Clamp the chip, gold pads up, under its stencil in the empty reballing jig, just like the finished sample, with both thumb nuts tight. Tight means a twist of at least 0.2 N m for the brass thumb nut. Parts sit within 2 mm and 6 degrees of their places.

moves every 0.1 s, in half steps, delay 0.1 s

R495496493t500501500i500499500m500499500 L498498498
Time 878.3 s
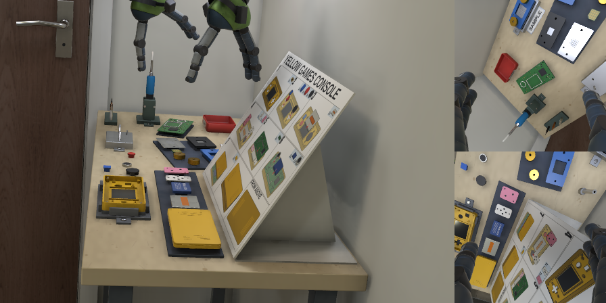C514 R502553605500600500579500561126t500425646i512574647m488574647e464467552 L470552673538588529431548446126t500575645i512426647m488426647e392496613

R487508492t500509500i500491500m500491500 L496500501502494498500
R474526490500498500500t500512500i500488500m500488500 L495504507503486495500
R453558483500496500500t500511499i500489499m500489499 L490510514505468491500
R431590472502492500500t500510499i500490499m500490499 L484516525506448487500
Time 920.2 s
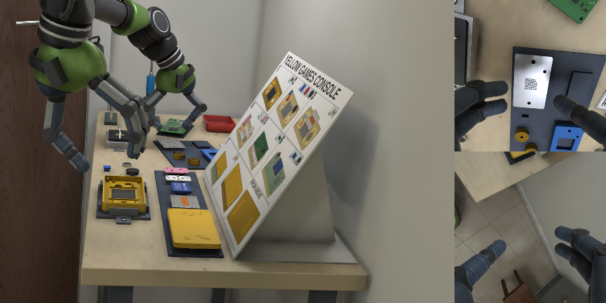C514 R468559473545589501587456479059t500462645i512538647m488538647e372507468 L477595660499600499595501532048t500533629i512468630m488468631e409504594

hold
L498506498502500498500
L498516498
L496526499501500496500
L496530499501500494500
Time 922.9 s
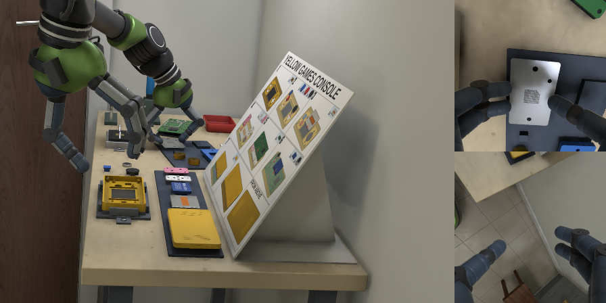C514 R468559473545589501587456479059t500462645i512538647m488538647e372507468 L476604660502600501595498532038t500528628i512473630m488472630e411503597

L498494500
hold
L498492500
hold
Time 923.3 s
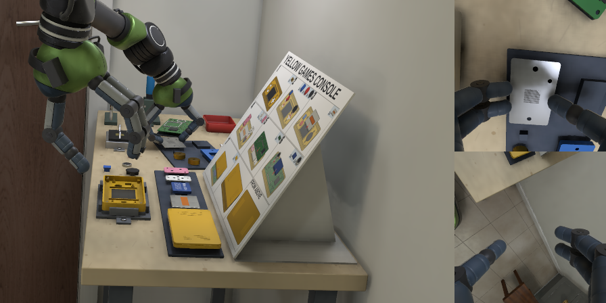C514 R468559473545589501587456479059t500462645i512538647m488538647e372507468 L476603660502600501595498532038t500528628i512473630m488473630e411503597

hold
hold
hold
L500486498m500501500
L498474498i500501500
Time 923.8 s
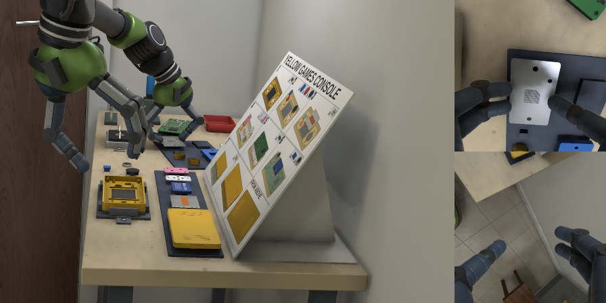C514 R468559473545589501587456479059t500462645i512538647m488538647e372507468 L476603660502600501595498532038t500528628i512473630m488473630e411503597

L491456497498502502500
L477446497499504504500t500499500
L447454500499508504500
L415472499499514504500
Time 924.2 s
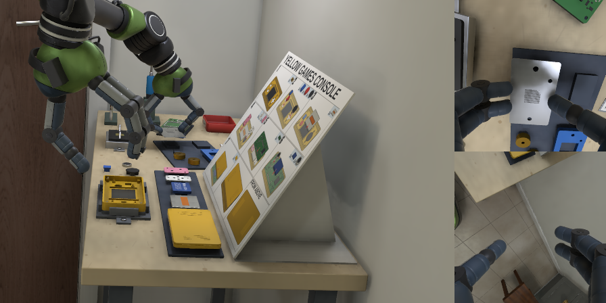C514 R468559473545589501587456479059t500462645i512538647m488538647e372507468 L474596660501600500595499530037t500528628i512473630m488473630e407505593

L393488500498518502500
L385498499500520500500
L392502498500518500500
L409504498500514500500
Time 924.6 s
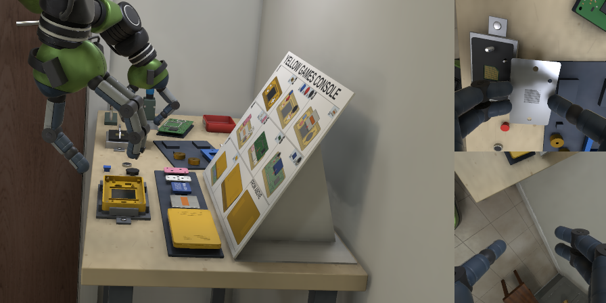C514 R468559473545589501587456479059t500462645i512538647m488538647e372507468 L457595660500600500598500520037t500527629i512473630m488473630e400506587

L429502499500512500500
L449502500
L467500499
hold
